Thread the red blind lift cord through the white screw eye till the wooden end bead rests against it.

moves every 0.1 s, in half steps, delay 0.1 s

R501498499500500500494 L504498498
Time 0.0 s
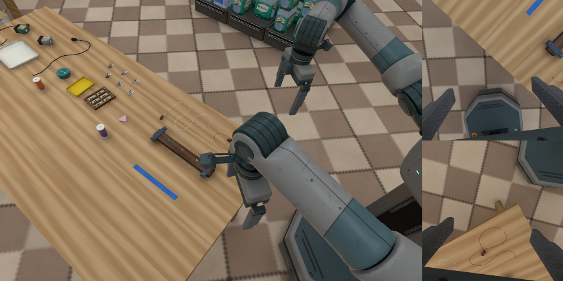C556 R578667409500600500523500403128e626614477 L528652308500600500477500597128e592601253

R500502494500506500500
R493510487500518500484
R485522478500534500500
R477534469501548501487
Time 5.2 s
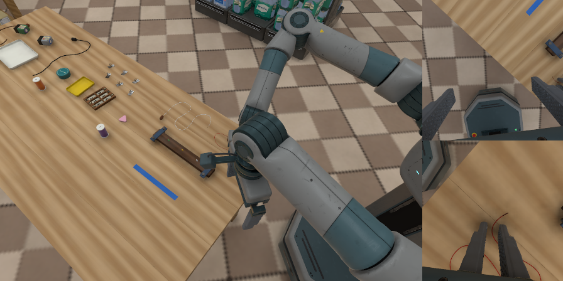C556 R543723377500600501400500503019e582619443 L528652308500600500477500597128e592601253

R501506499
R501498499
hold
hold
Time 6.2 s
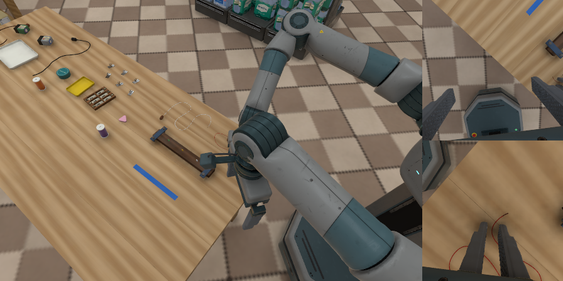C556 R543723377500600501400500503010e582620443 L528652308500600500477500597128e592601253

hold
hold
hold
hold
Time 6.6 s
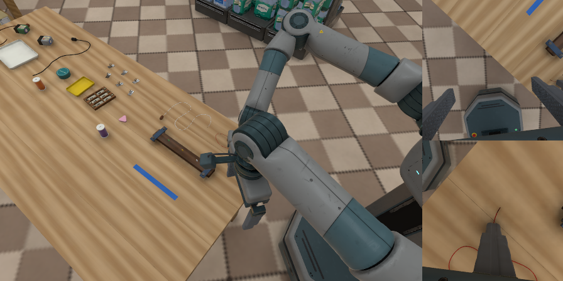C556 R543723377500600501400500503000e581620443 L528652308500600500477500597128e592601253

hold
R490480502496504502500
R476464508492508503500
R458454515485514505500
R445460520480518506500
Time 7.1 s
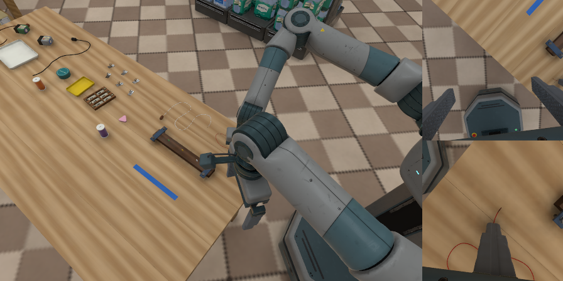C556 R540720378499600498400499506000e583619444 L528652308500600500477500597128e592601253

R438472521475522506500
R435482521470526508500
R433492524466528509500
R431496525466530512500
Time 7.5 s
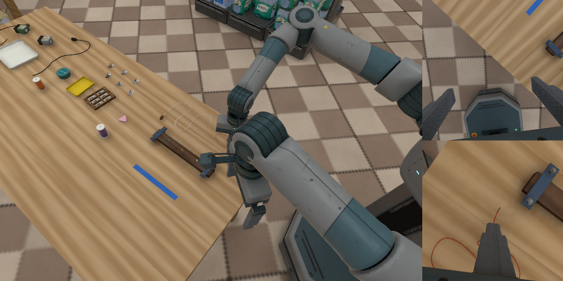C556 R530716381495598484402498520000e588620451 L528652308500600500477500597128e592601253

R434500523468528511500
R440500517468526511500
R441500510472524509500e510520510
R441502501476522508500
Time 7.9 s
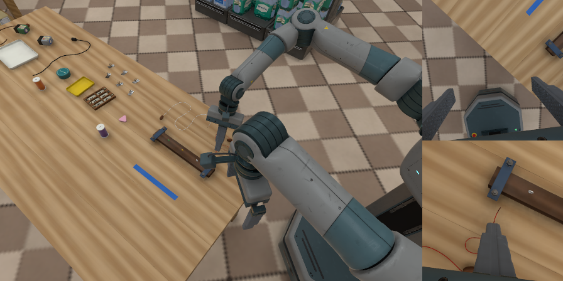C556 R518716385485593466407498536000e593626456 L528652308500600500477500597128e592601253

R443502490479518508500
R452502484483516506500
R469500487487510505500
R486498492
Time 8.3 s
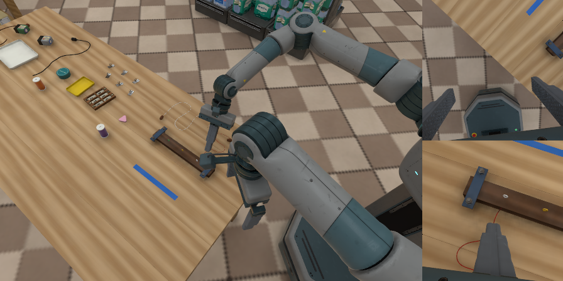C556 R509717384478588457411500546000e592629456 L528652308500600500477500597128e592602253

hold
hold
hold
hold
R498500493507490498500
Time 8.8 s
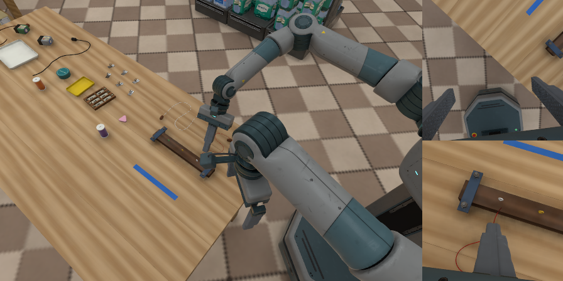C556 R508717384477587456412500547000e592629456 L528652308500600500477500597128e592601253

R494504489511480497500
R490504485515474495500
R491504486515474495500
R494502489511482497500
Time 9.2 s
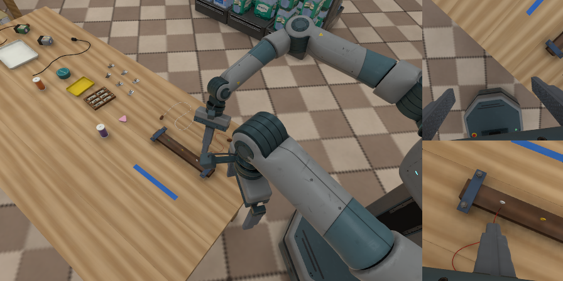C556 R506718382483590459407500537000e588629452 L528652308500600500477500597128e592601253

hold
R501498499
hold
hold
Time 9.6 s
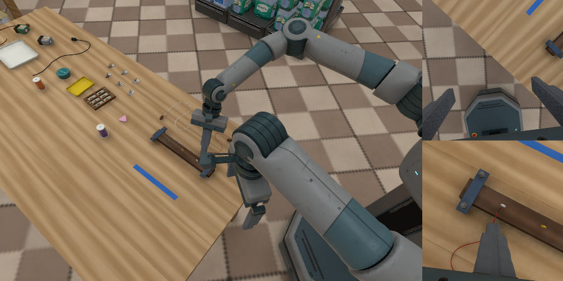C556 R505718381487591462405499531000e585629448 L528652308500600500477500597128e592601253

hold
R500498497
R498500496
R497500494
R496500493
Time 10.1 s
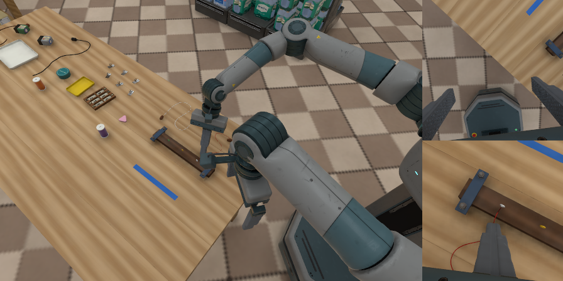C556 R505719381487591462405499531000e584629447 L528652308500600500477500597128e592601253

R496498493
R494496492
R494494489507508498500
R494492486513514495500
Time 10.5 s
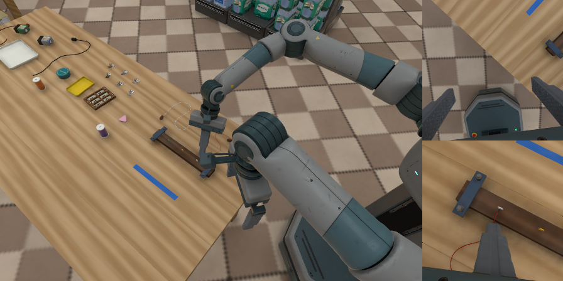C556 R504719380487591462405500532000e583630446 L528652308500600500477500597128e592601253

R495490482518520493500
R494490483521524492500
R494490483520524491500
R495492485518522493500
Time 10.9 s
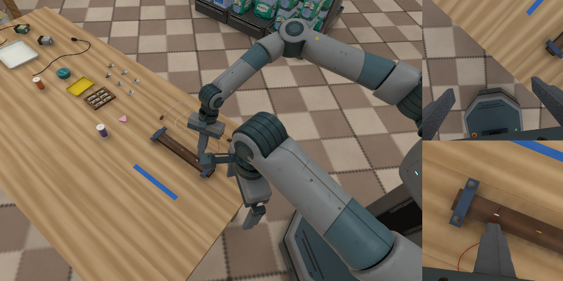C556 R502718377487595473410500543000e580626441 L528652308500600500477500597128e592601253

R497494489513516495500
hold
hold
hold
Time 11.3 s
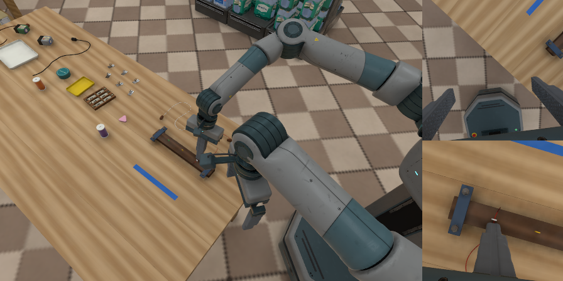C556 R501717376488597480414499550000e576623435 L528652308500600500477500597128e592601253

hold
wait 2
R501496499500500500524
hold
hold
